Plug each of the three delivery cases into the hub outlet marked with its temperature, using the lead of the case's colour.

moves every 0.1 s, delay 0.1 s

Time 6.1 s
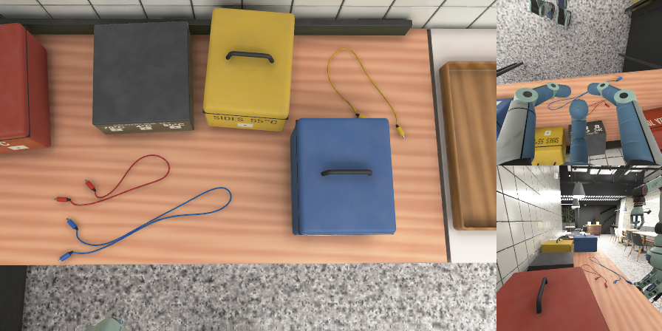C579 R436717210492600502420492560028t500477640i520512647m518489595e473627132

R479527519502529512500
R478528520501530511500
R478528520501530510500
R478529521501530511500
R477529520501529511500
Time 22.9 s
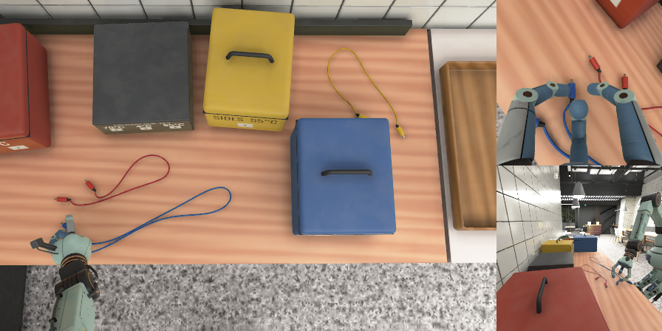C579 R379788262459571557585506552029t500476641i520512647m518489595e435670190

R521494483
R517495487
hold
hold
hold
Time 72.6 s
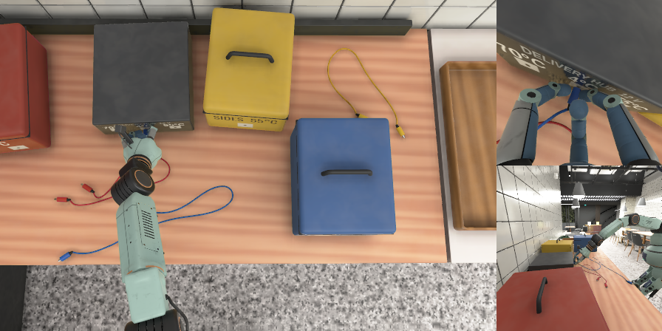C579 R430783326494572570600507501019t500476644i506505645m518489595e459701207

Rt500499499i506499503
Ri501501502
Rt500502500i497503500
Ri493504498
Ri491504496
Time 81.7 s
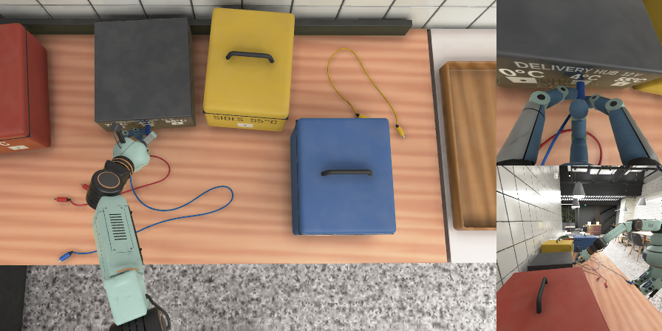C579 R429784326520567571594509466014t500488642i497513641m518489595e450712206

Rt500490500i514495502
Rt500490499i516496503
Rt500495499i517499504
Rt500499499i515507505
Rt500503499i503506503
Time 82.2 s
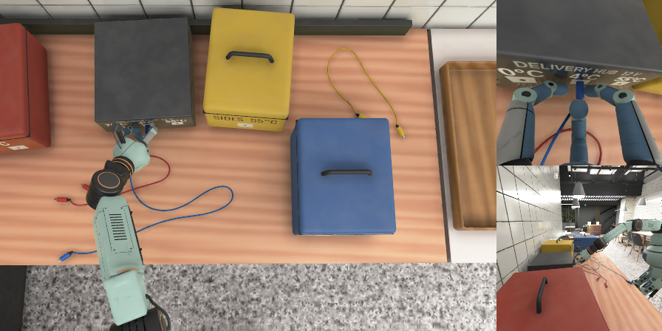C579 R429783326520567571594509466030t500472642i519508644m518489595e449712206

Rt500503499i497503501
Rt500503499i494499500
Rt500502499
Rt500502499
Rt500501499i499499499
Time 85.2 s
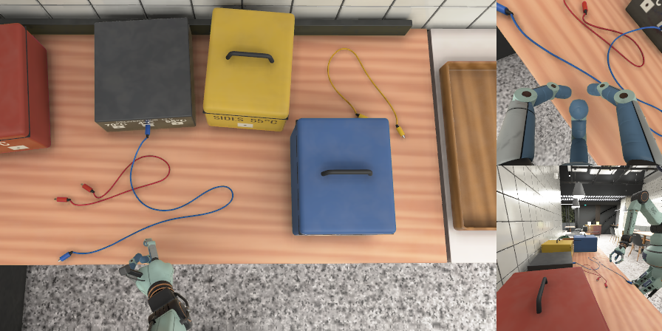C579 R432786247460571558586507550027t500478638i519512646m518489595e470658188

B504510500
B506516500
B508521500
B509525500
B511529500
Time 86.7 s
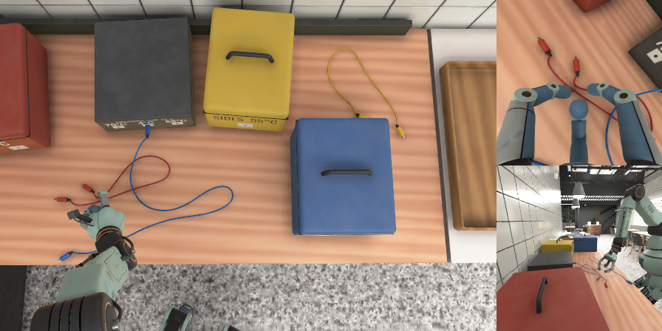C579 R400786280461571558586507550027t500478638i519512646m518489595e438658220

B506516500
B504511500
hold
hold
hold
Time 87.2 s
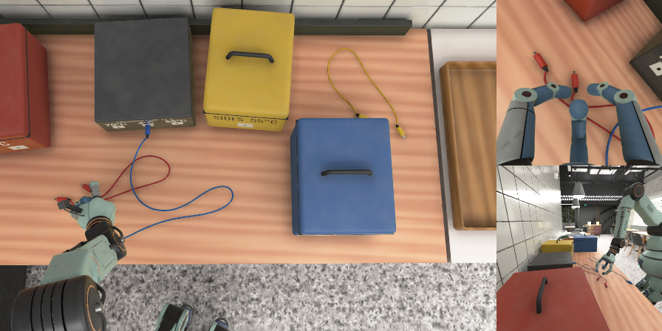C579 R395786285461571558586507550027t500478638i519512646m518489595e433658226

hold
hold
R492508508500493500500
R486514514500487500500
R489516512500490500500
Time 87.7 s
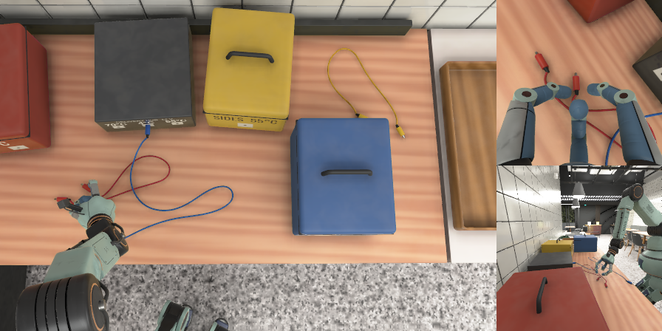C579 R393788286457571555583507556027t500478638i519512646m518489595e433659227

R495514506
R498511501
R500508500
R500506500
R500504500
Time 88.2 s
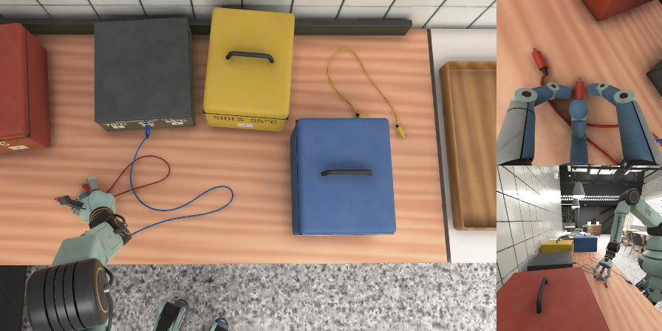C579 R390794289453571553579507561027t500478638i519512646m518489595e432666232

Rt500500499
Rt500499499
Rt500498499
Rt500498499
Ri496497501
Rt500505500i494496498
Rt500504504i493496498
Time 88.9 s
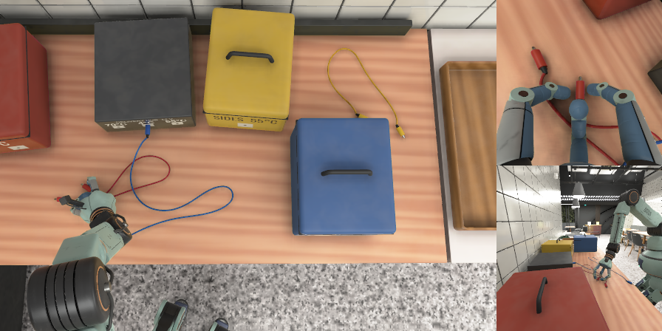C579 R390795289453571553579507561027t500477635i518511647m518489595e432667232

Rt500503504i492495496
Ri493496497
Ri494496498
R500503501i494496498
Ri494496498
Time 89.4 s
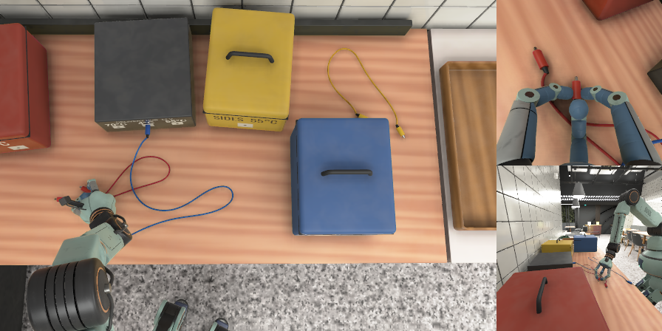C579 R390794288453571553579507561017t500481638i509506643m518489595e432667232

Ri494496497
Ri494496497
R499503501500500499500
hold
hold
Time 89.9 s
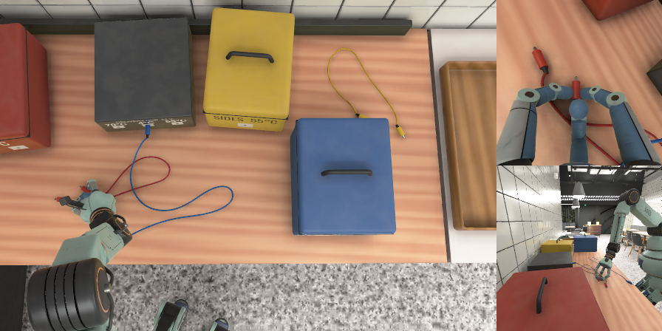C579 R390794288453571553579507561017t500481638i508505644m518489595e432667232

R500502501
R500501501
Ri495497497
Ri496497498
R499501500
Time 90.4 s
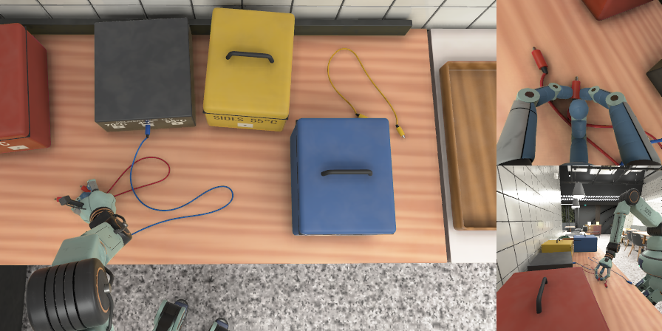C579 R390794289453571553579507561017t500480639i507504643m518489595e432666232

Rt500501500i497497498
hold
R500500500
hold
hold
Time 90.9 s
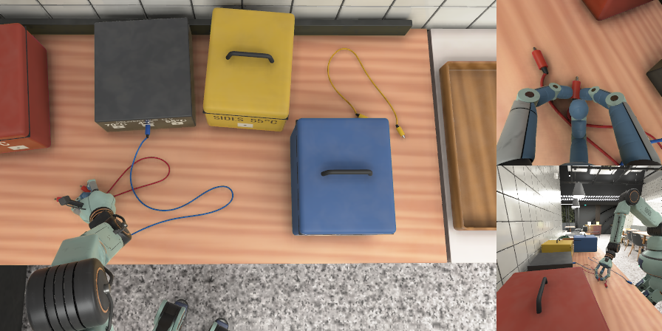C579 R390794289453571553579507561016t500480639i507504644m518489595e432666232

Ri498497498
hold
hold
Ri499497499
R500501500
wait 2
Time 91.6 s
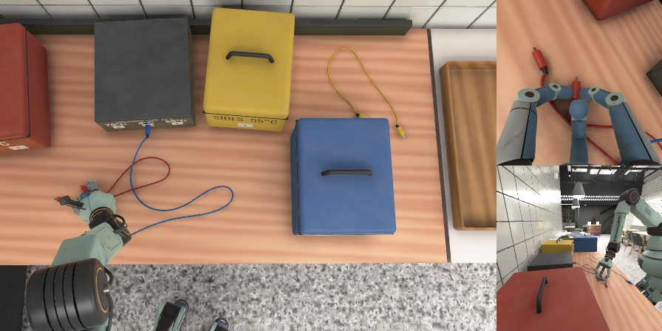C579 R390794289453571553579507561017t500480639i507504644m518489595e432666232

Rt500509501i490494494
Rt500509502
Rt500508501
R501503501i493490494
Rt500505499i494489494
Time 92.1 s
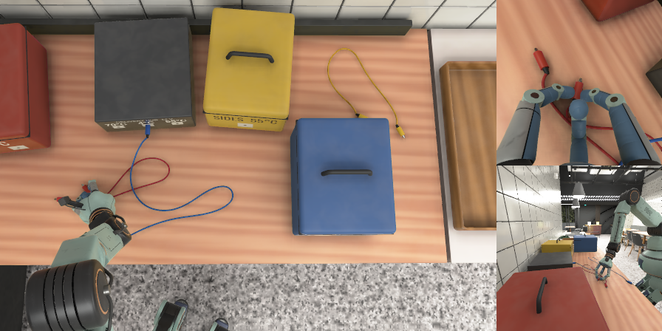C579 R390793288453571553579507561014t500484642i505507643m518489595e432666232

Ri495489494
Rt500506498i495490495
Ri496490495
hold
Rt500507498
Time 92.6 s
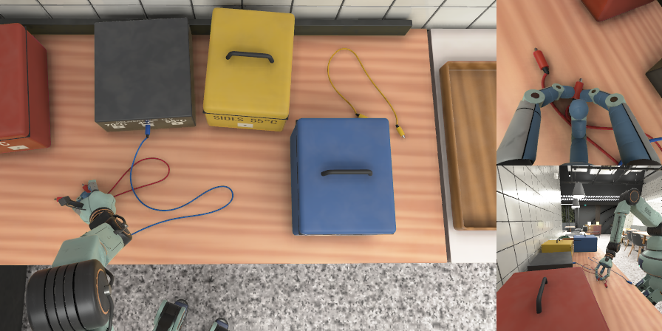C579 R390793288453571553579507561014t500483642i505506643m518489595e432666232

Ri497490496
hold
Rt500508497i497490496
Ri497490496
hold
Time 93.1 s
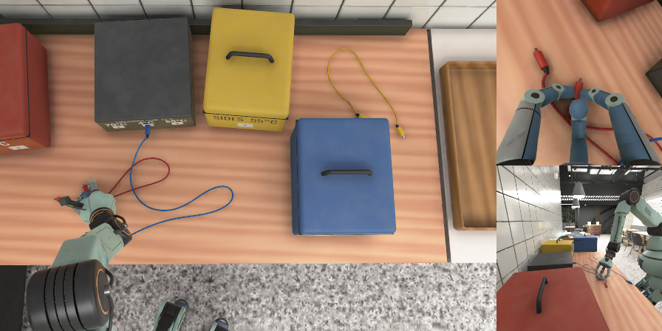C579 R390793288453571553579507561014t500483642i506506644m518489595e432666232

R500502501i498490496
R500500501
R500497501
R500494501
R500489501
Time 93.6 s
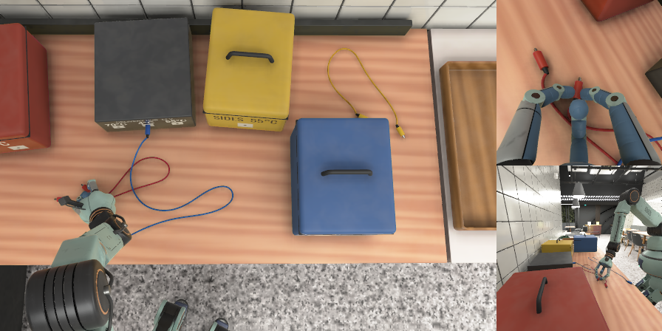C579 R390793288453571553579507561015t500484642i507506644m518489595e432665231

R500485500
R500487500t500508496
hold
R500499500
hold
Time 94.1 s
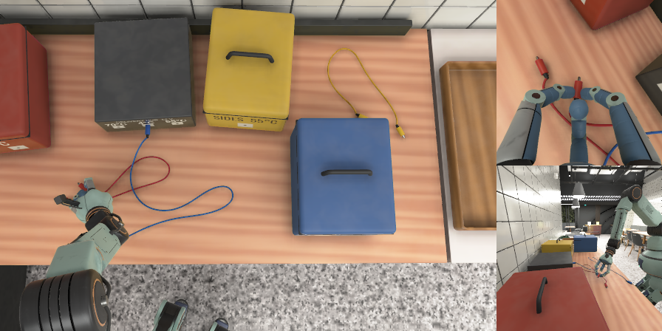C579 R390787289454571553579506561015t500484642i508506644m518489595e433661228

hold
R500505500
R500512500
R500514500
R500512500
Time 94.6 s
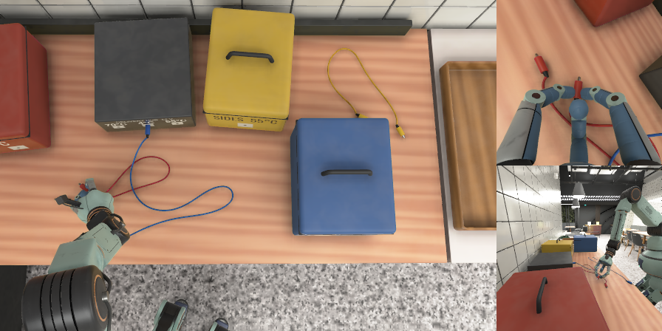C579 R390791289454571553579507561015t500484642i508506644m518489595e433663229

R500508500
R500506500
R500504500
hold
R501503500500500500500
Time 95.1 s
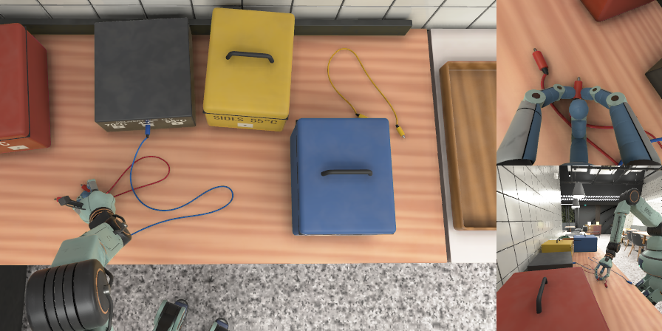C579 R390793289453571553579507561015t500485642i508506645m518489595e432666232

hold
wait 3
R500500500500500500500
hold
Ri495490495
hold
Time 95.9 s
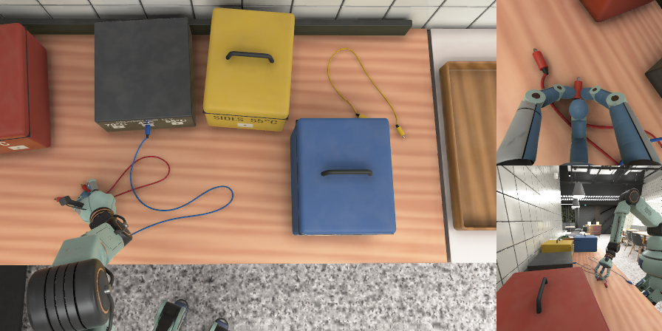C579 R390793289453570553579507561015t500485642i508506645m518489595e432666232

hold
R500502501
R500503501500500499500
hold
Rt500507497
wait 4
R500500500500500500500
hold
hold
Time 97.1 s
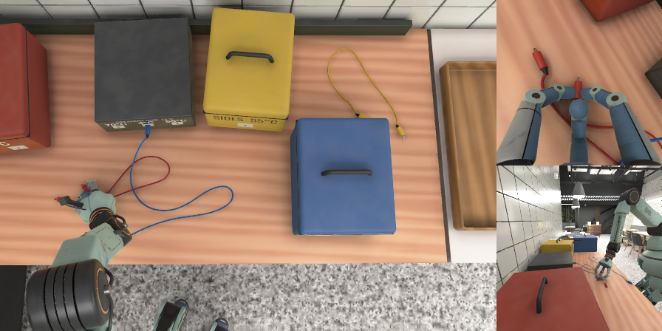C579 R390793289453571553579507561015t500485642i508506645m518489595e432666232

hold
hold
R500502501
R500503501
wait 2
Rt500516496i488491492
hold
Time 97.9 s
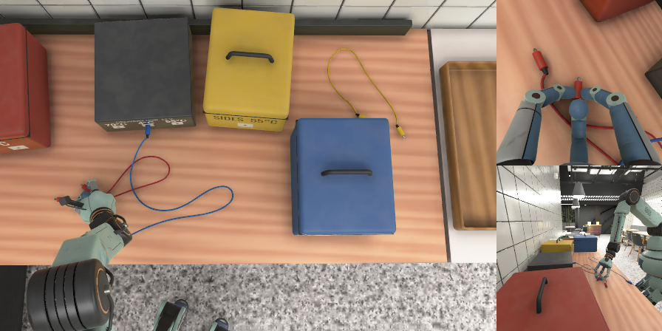C579 R390793289453570553579507561015t500485642i508506645m518489595e432666232

hold
Rt500512495i490485491
Ri491484491
hold
hold
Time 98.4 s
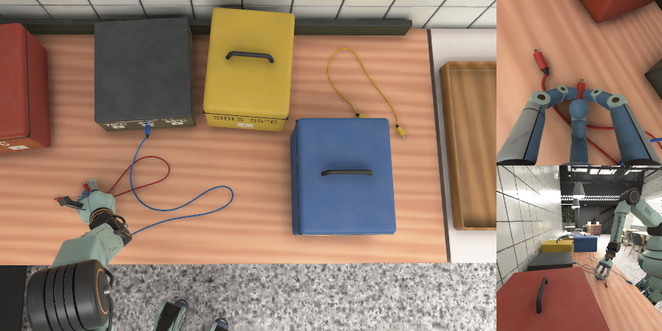C579 R390793288453570553579507561013t500489643i506510645m518489595e432666232

Ri492484492
hold
hold
R501507501
R501509501
hold
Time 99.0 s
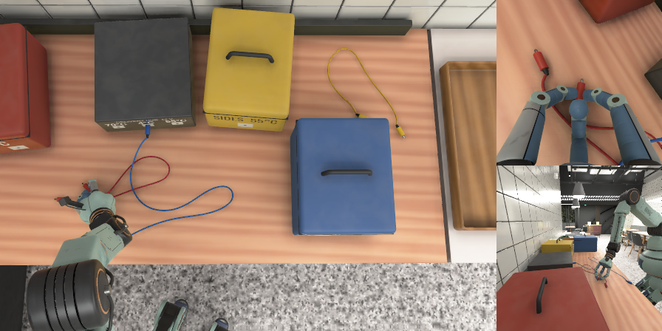C579 R390793288452570553579507561013t500489643i506510645m518489595e432666232

R501509501t500509496
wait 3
R500501501500500500500
Rt500507497
hold
Rt500508496
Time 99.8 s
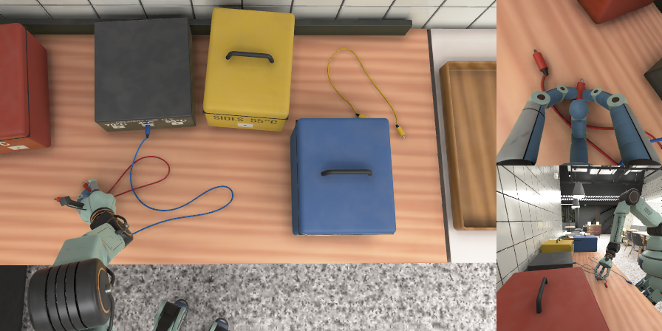C579 R390793289452569554579507561013t500488644i506510645m518489595e433666232

hold
R500503500
R500506500499500498500
R500509499498500497500
R500510499t500508497
hold
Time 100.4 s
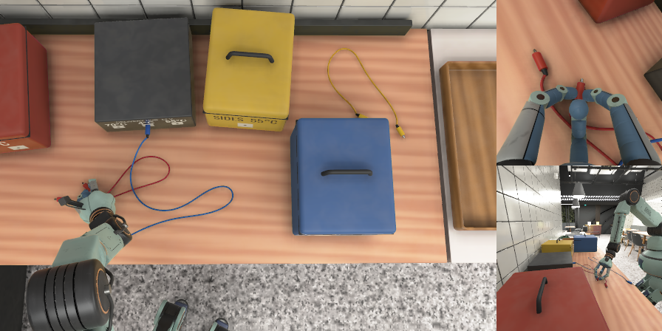C579 R390793289453570553579506561013t500488643i506510645m518489595e432666232

Rt500506498
hold
hold
R500501501500500500500t500506498
hold
R499501501
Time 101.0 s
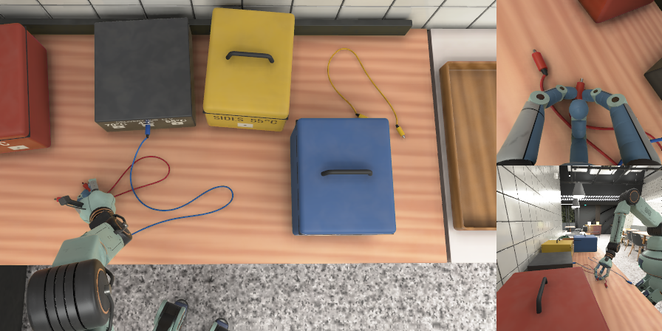C579 R390793289453570553579507561014t500487644i506509645m518489595e432666232

hold
hold
R500506499499500499500
R500509498
R501510498
Rt500506499
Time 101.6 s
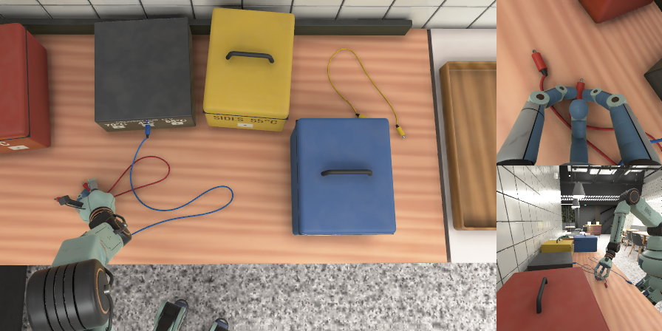C579 R390793289453570554579507561013t500488643i506509645m518489595e432666232

Rt500505499
hold
hold
R500501501500500500500t500505499
hold
hold
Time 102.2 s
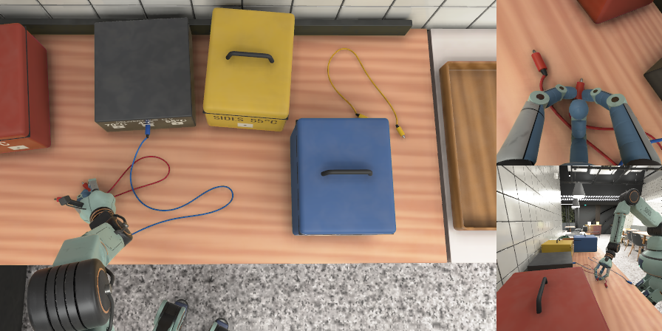C579 R390793289452570554579507561014t500487644i506509645m518489595e433666232

hold
hold
R499502499499500498500
R500502497498500498500
R500499497
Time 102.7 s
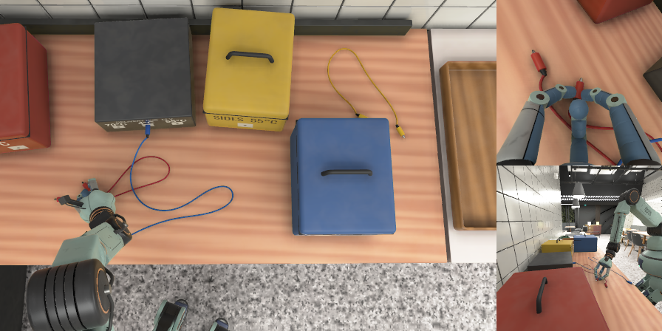C579 R390793289453570553579507561014t500486644i506508644m518489595e432666232

R500495498i493487493
R500488500500500499500
R500485500i494492495
R500490500
hold
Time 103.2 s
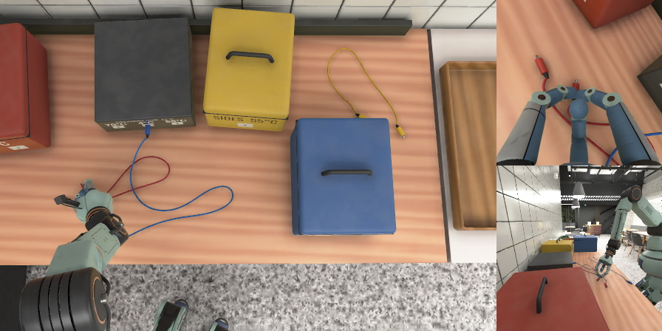C579 R390788289454571553579506561007t500489644i503500641m518489595e433662229

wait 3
Ri511508505
Ri508506502
Ri508505502
Ri509505501
Ri510506502
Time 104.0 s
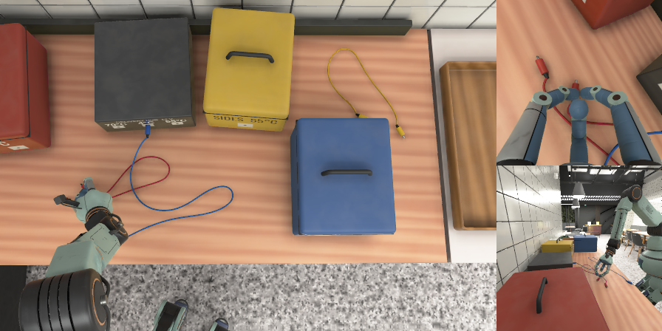C579 R390788289454571553579506561011t500492642i510506643m518489595e433661228

Ri510506502
Ri511506502
Ri511506502
Ri508505501
hold
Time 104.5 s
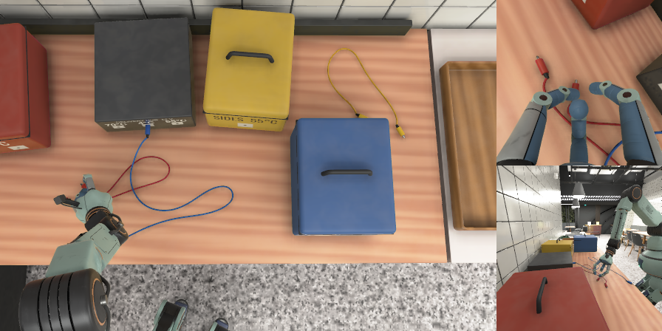C579 R390788289454571553579506561022t500492642i524514646m518489595e433661228

hold
hold
Rt500501498
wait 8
R499501498496506502500
R497502497493512505500
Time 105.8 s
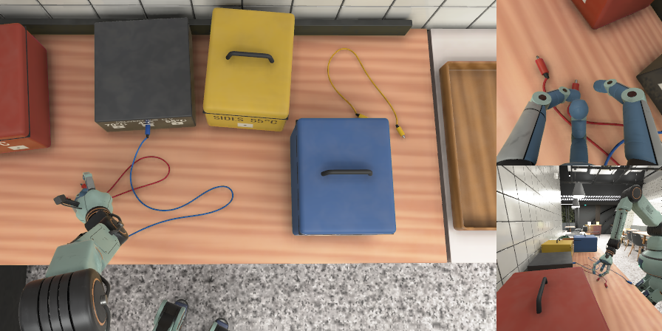C579 R390788288454572553580507560025t500493640i529517647m518489595e433661228

R496502497492514506500
R496502497491513506500
R497501497491513506500
R497501497492514505500
R496502496492514505500
